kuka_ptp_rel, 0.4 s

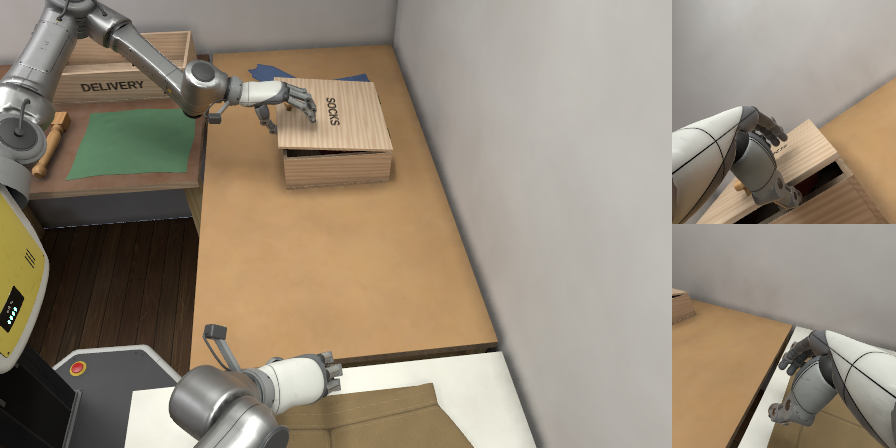R joints 83 79 -82 110 -95 37 -119, 600 -170 931, -3 47 -88, 100 6 0, 53, tips 13 16 134, 25 85 135, 6 85 135, -11 86 131. L joints 46 102 -69 125 -3 -35 107, 618 433 946, 52 1 -86, -86 -3 -52, 75, tips 11 -5 134, 25 -96 136, 7 -97 135, -12 -97 131. Torso joints 588. Base. Camera 621 -522 1697, 7 65 -76, 100 -9 1

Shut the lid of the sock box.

R: GRIP(53.1)
L: PTP_REL {A1 -2.63, A2 0.04, A3 0.04, A4 0.38, A5 -4.48, A6 -0.43, A7 3.45}
L: GRIP(73.6)
